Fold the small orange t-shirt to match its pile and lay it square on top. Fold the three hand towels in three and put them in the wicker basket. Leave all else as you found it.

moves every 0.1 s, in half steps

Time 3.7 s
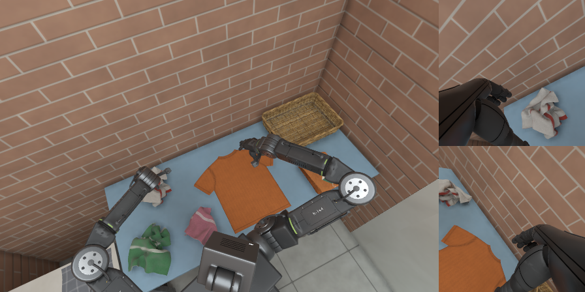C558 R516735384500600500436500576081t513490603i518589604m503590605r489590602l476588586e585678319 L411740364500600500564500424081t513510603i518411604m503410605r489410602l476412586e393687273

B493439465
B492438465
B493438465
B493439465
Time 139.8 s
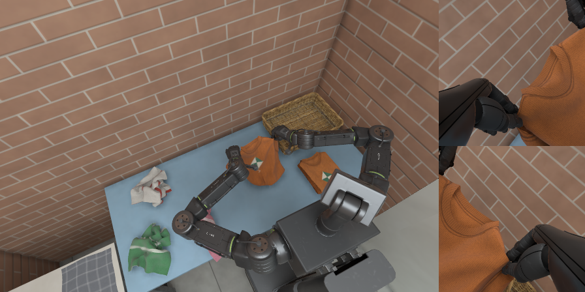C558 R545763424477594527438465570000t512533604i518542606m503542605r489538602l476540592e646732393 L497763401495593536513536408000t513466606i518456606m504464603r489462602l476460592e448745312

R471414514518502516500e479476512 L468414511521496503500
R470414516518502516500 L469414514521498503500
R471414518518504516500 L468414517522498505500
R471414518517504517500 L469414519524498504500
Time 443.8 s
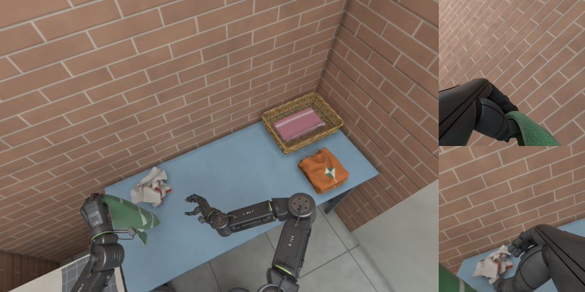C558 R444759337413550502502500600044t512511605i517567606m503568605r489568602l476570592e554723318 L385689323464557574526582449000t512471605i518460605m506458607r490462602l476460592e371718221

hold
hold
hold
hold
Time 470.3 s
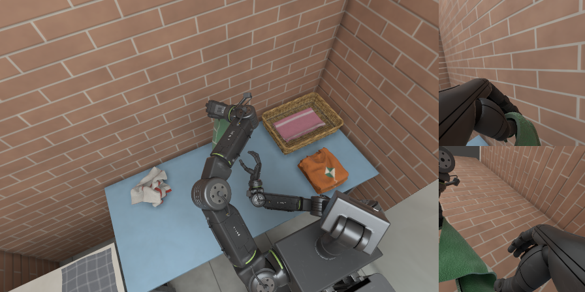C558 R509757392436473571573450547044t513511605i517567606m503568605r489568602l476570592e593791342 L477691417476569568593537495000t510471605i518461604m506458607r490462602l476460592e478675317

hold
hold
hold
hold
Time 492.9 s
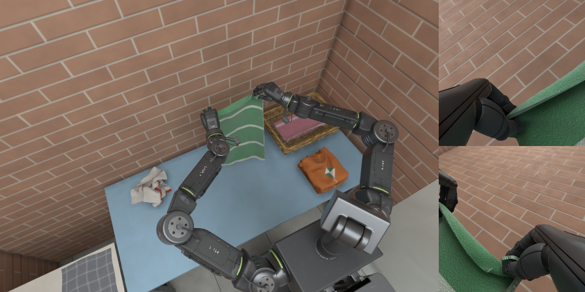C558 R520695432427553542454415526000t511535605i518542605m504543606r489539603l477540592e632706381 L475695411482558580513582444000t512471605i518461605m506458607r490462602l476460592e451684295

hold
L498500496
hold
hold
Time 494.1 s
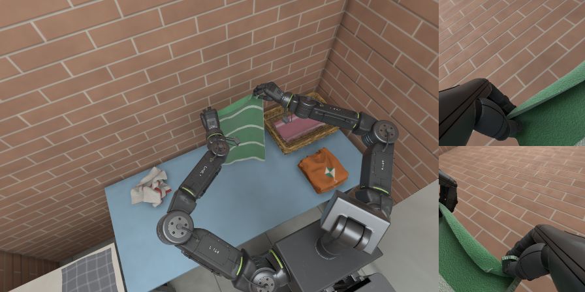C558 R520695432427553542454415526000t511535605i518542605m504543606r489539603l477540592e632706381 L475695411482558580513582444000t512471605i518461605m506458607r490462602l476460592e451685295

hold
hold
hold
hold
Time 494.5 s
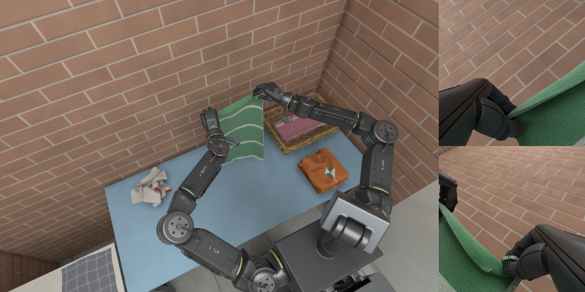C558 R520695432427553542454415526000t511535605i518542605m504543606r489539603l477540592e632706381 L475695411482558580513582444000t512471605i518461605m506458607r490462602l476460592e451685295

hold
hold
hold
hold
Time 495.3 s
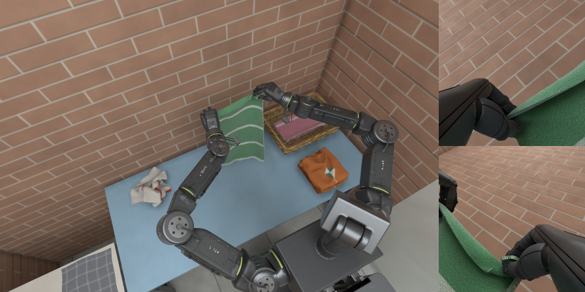C558 R520695432427553542454415526000t511535605i518542605m504543606r489539603l477540592e632706381 L475695411482558580513582444000t512471605i518461605m506458607r490462602l476460592e451685295

hold
hold
hold
hold
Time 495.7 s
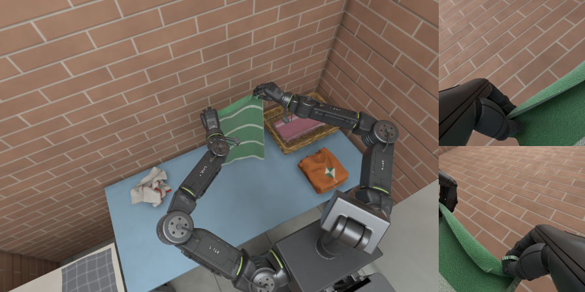C558 R520695432427553542454415526000t511535605i518542605m504543606r489539603l477540592e632706381 L475695411482558580513582444000t512471605i518461605m506458607r490462602l476460592e451685295

hold
hold
hold
hold
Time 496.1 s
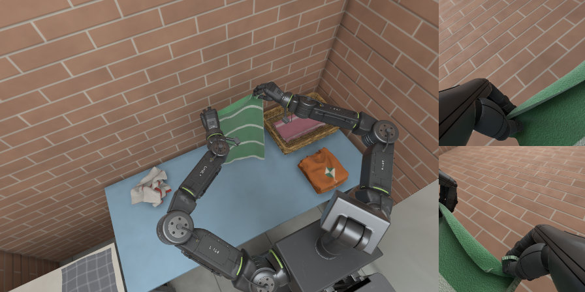C558 R520695432427553542454415526000t511535605i518542605m504543606r489539603l477540592e632706381 L475695411482558580513582444000t512471605i518461605m506458607r490462602l476460592e451685295

hold
hold
hold
hold
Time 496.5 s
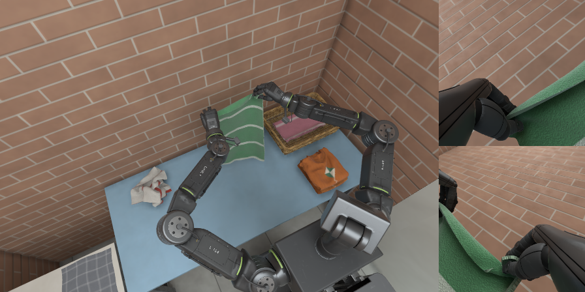C558 R520695432427553542454415526000t511535605i518542605m504543606r489539603l477540592e632706381 L475695411482558580513582444000t512471605i518461605m506458607r490462602l476460592e451685295

hold
hold
hold
hold
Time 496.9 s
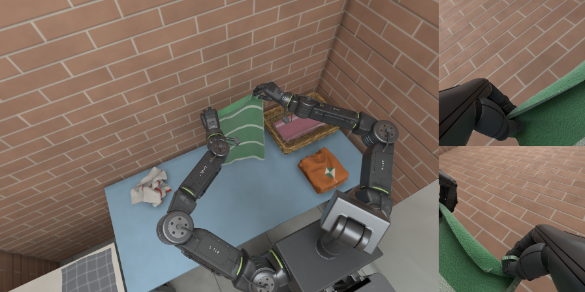C558 R520695432427553542454415526000t511535605i518542605m504543606r489539603l477540592e632706381 L475695411482558580513582444000t512471605i518461605m506458607r490462602l476460592e451685295

hold
hold
hold
R502502504496500502500 L496500502
R500504509491498504500 L494500505
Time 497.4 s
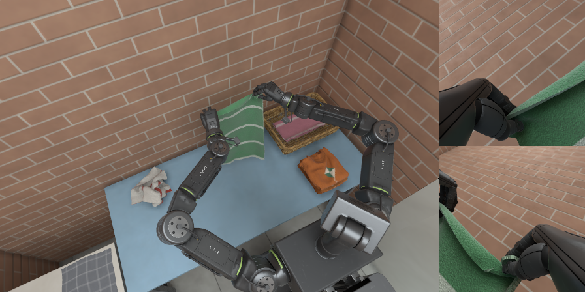C558 R520695432426553542454415526000t511535605i518542605m504543606r489539603l477540592e632706381 L475695411482558580513582444000t512471605i518461605m506458607r490462602l476460592e451685295

R497506517484496508500 L492502511498500501500
R495508522478492510500 L492504515496500500500
R494508525476490511500 L490506520
R492508526476490509500 L490506520496500500500
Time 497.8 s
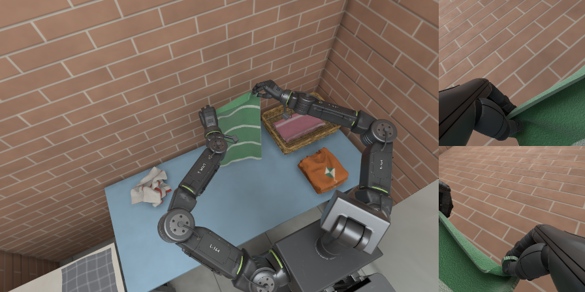C558 R519696435422553533457416534000t511535605i518542605m504543606r489539603l477540592e630704381 L473696414482559579513581442000t512471605i518461605m506458607r490462602l476460592e452685297

R491508524474490510500 L490506520497500499500
R493506523475490512500 L489504519497500499500
R493508523475490512500 L489506519496500497500e515494517
R493508523475490512500 L490506520496500500500
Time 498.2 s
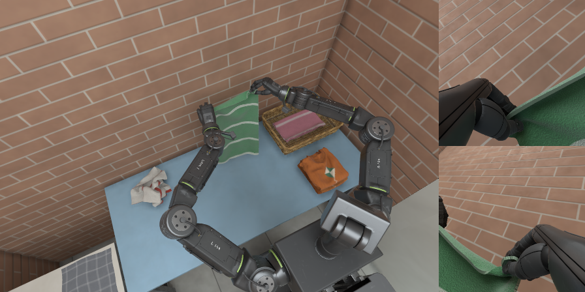C558 R517697439417552519460420544000t511535605i518542605m504543606r489539603l477540592e626700381 L471697418483561578513579441000t512471605i518461605m506458607r490462602l476460592e453685299

R493508523475492512500 L490506520496500500500
R493508523475492512500 L490504520496500500500
R493508523474490510500 L489504519
R491508524476490509500 L489504519497500499500
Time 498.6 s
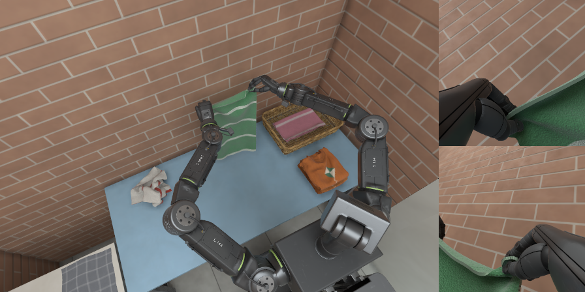C558 R516698444413548507462424553000t511535605i518542605m504543606r489539603l477540592e620697381 L469698422483563576513578439000t512471605i518461605m506458607r490462602l476460592e456684302

R491508522476490509500 L489506519497500499500
R491508522475490512500 L490508520496500500500
R493510523475490512500 L488506521496498500500
R493510523475490512500 L490506520496500500500
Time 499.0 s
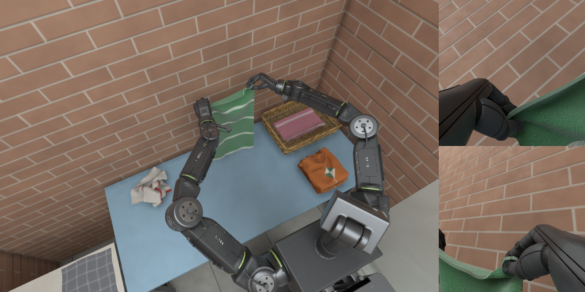C558 R514699448410542494463431562000t511535605i518542605m504543606r489538603l477540592e613696382 L467699426483565574514576437000t512471605i518461605m506458607r490462602l476460592e457685305

R492510521476492511500 L491504518497500499500
R492506517478492510500 L492504515497500499500
R494506511484494508500 L493504512
R497504508487496506500 L494504507
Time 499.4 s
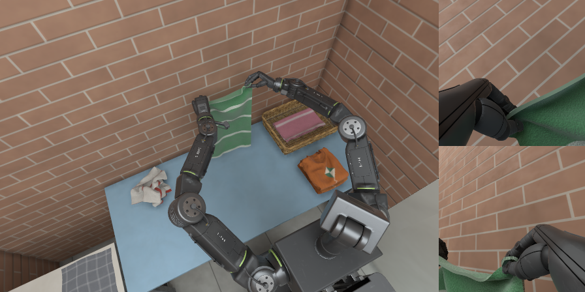C558 R513700451408536484464437569000t511535605i518542605m504543606r489538603l477540592e606699383 L465699429484566573514575435000t512471605i518461605m506458607r490462602l476460592e459685308

R499504503493498503500 L497504504
R500504500
hold
hold
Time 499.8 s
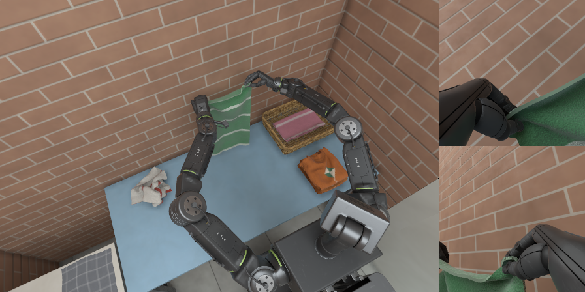C558 R512700452408534482464439570000t511535605i518542605m504543606r489538603l477540592e604700384 L465700430484566573514575435000t512471605i518461605m506458607r490462602l476460592e460685309

hold
hold
hold
hold
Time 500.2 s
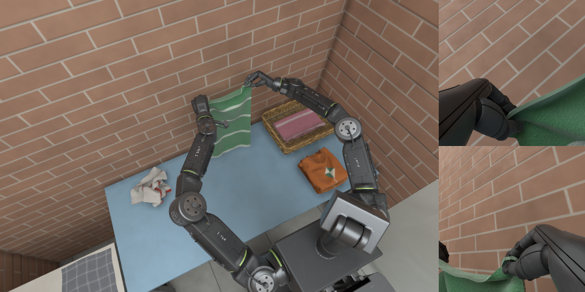C558 R512700452408534482464439570000t511535605i518542605m504543606r489538603l477540592e604700384 L465700430483566573514575435000t512471605i518461605m506458607r490462602l476460592e460685309

L503502496498500501500
hold
hold
hold
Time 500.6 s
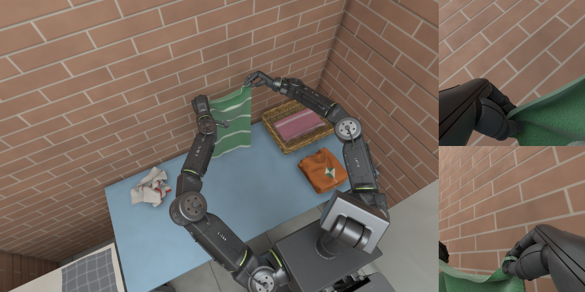C558 R512700452408534482464439570000t511535605i518542605m504543606r489538603l477540592e604700384 L465700430483567572514574435000t512471605i518461605m506458607r490462602l476460592e460685309

hold
hold
R502502495
hold
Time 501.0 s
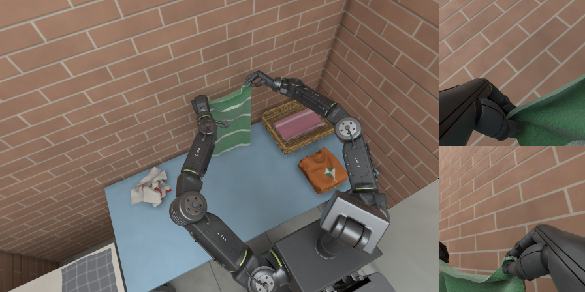C558 R512700452408534482464439570000t511535605i518542605m504543606r489538603l477540592e604700384 L465700430483567572514574435000t512471605i518461605m506458607r490462602l476460592e460685309

hold
hold
hold
hold
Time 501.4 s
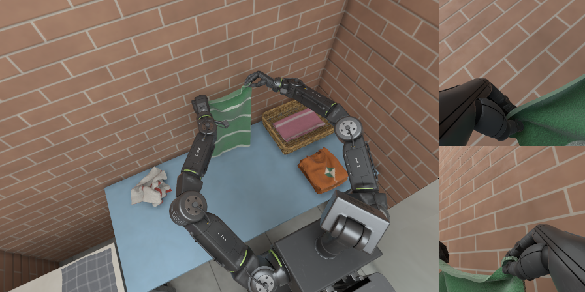C558 R513701452408534482464439570000t511535605i518542605m504543606r489538603l477540592e604700384 L465700430483567572514574435000t512471605i518461605m506458607r490462602l476460592e460685309

hold
hold
hold
hold
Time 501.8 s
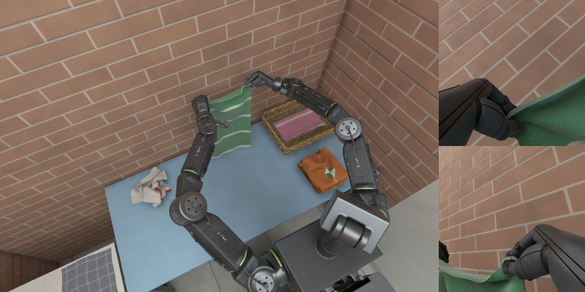C558 R513701452408534482464439570000t511535605i518542605m504543606r489538603l477540592e604700384 L465700430483567572514574435000t512471605i518461605m506458607r490462602l476460592e460685309

hold
hold
hold
hold
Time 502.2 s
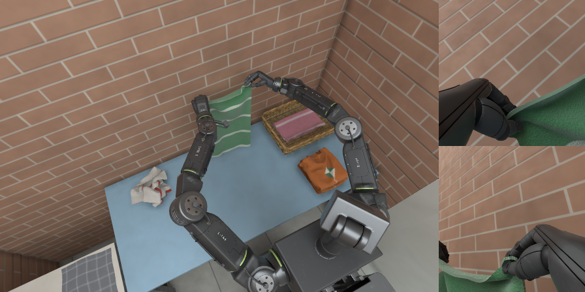C558 R513701452408534482464439570000t511535605i518542605m504543606r489538603l477540592e604700384 L465700430483567572514574435000t512471605i518461605m506458607r490462602l476460592e460685309

hold
hold
hold
hold
hold
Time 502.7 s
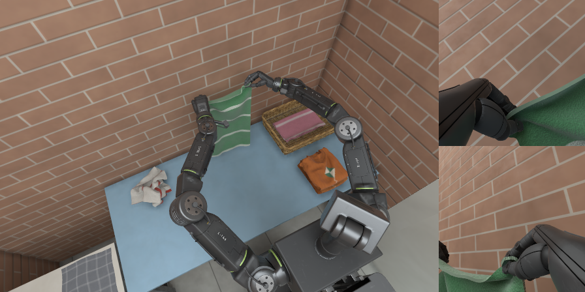C558 R513701452408534482464439570000t511535605i518542605m504543606r489538603l477540592e604700384 L465700430483567572514574435000t512471605i518461605m506458607r490462602l476460592e460685309

hold
hold
hold
hold
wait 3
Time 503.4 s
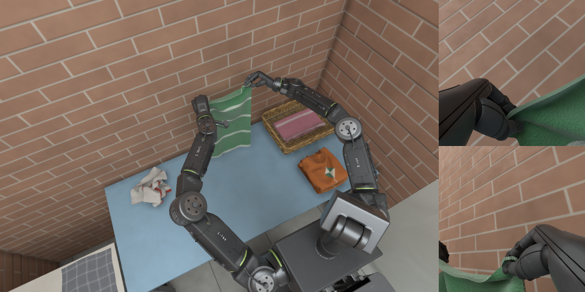C558 R513701452408534482464439570000t511535605i518542605m504543606r489538603l477540592e604700384 L465700430483567572514574435000t512471605i518461605m506458607r490462602l476460592e460685309

R505502496497500499500 L498518496499500498500e501504506
R507508497e499508503 L497538495e494514505
R510522493495500498500 L498564490497500499500e485530505
R511542486492500497500 L499582485496500497500e478540504
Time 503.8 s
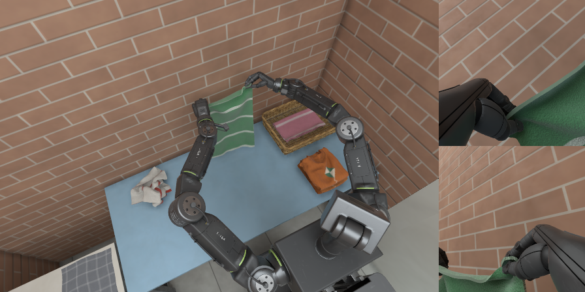C558 R513703452408534481463441572000t511535605i518542605m504543606r489538603l477540592e605701384 L465707430484568572515574434000t512471605i518461605m506458607r490462602l476460592e459687309

R516562473489500496500 L509590472495500498500e473540495
R520578458489500496500 L518588458492500497500e474530486
R529578440489500494500 L527578441488500497500e476516476
R534572427489500494500 L533570429485500496500e479502470
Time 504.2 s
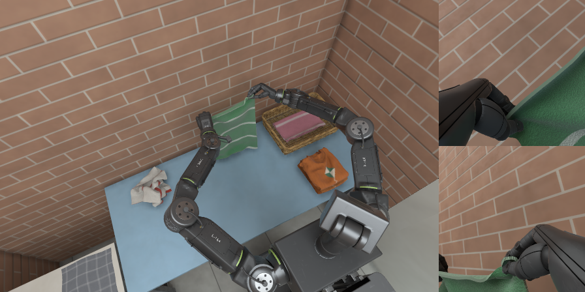C558 R517715445409535480463446576000t511535605i518542605m504543606r489538603l477540592e615704384 L468721423485571568516570430000t512471605i518461605m506458607r490462602l476460592e453693306

R539562418488500493500 L536562421480500496500
R539560413488498493500 L537560419480502496500
R540562415485498492500 L537560419478502495500
R537566419485498492500 L536564421478502495500e489490472
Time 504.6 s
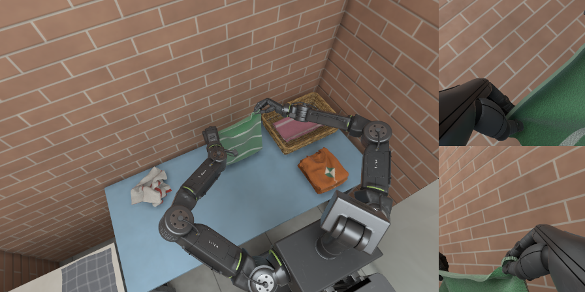C558 R523725431410537477461454580000t511535605i518542605m504543606r489538603l477540592e631709382 L474732409487579560517562423000t512471605i518461605m506458607r490462602l476460592e450693300

R536568421482498491500 L535566424476502496500e489496476
R534568422482498491500 L534568427475504494500e485508478
R534570422482498491500 L534568427475504494500e484516479
R532572423482498491500 L532570427475504494500e484516481
